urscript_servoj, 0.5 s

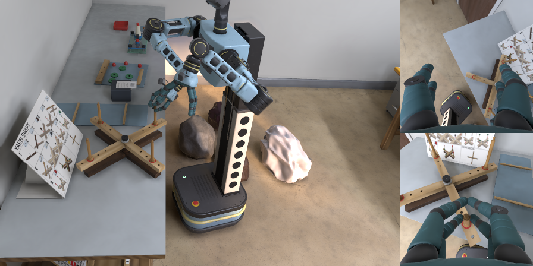R joints 98 -9 -111 109 -134 91 33, 402 110 189, 76 5 -65, 6 -100 -1, 0, tips 19 -4 131, 19 9 131, -19 13 131, -19 -12 131. L joints 135 91 -95 115 -97 109 -23, 402 471 435, 42 24 -88, 73 -67 16, 112, tips 19 66 131, 19 -66 131, -19 -66 131, -19 66 131. Torso joints 757. Base. Camera 744 1555 1196, -30 -73 -61, -94 32 7
servoj([1.7168, -0.1631, -1.9326, 1.9110, -2.3350, 1.5865, 0.5762]) # right
rq_move(255) # right
set_thumb([0.019, -0.004, 0.131]) # right
set_index([0.019, 0.009, 0.131]) # right
set_middle([-0.019, 0.013, 0.131]) # right
set_ring([-0.019, -0.012, 0.131]) # right
servoj([2.3631, 1.5876, -1.6495, 1.9989, -1.6991, 1.9107, -0.3999]) # left
rq_move(0) # left
set_thumb([0.019, 0.066, 0.131]) # left
set_index([0.019, -0.066, 0.131]) # left
set_middle([-0.019, -0.066, 0.131]) # left
set_ring([-0.019, 0.066, 0.131]) # left
set_torso([0.757])
set_base([0.000, 0.000, 0.0000])

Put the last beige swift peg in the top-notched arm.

servoj([1.7141, -0.1648, -1.9361, 1.9090, -2.3379, 1.5841, 0.5781]) # right
rq_move(248) # right
set_thumb([0.019, -0.012, 0.131]) # right
set_index([0.019, 0.014, 0.131]) # right
set_middle([-0.019, 0.013, 0.130]) # right
set_ring([-0.019, -0.013, 0.130]) # right
set_base([0.000, 0.000, -0.0001])
